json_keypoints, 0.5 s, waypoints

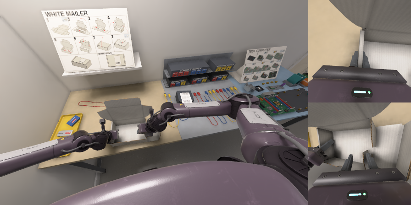R 393 -1 68, 25 41 -88, 3 -91 -41, 42. L 453 188 22, 55 -5 -83, -9 -100 0, 9. Base. Camera 127 -17 688, 61 -14 -78, -22 -98 0
{"right": {"points": [362.6, -49.7, 173.2, 392.1, 27.1, 80.6, 394.1, -29.0, 55.2]}, "left": {"points": [387.3, 193.7, 122.4, 452.0, 173.3, 22.3, 454.7, 202.7, 22.4]}, "base": [0.0, 0.0, 0.000]}

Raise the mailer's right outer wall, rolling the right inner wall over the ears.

{"right": {"points": [364.0, -68.1, 185.9, 393.4, 8.7, 93.2, 395.4, -47.4, 67.9]}, "left": {"points": [383.9, 193.2, 111.8, 451.4, 172.5, 13.8, 453.9, 200.7, 13.7]}, "base": [-0.5, -0.7, 0.000]}
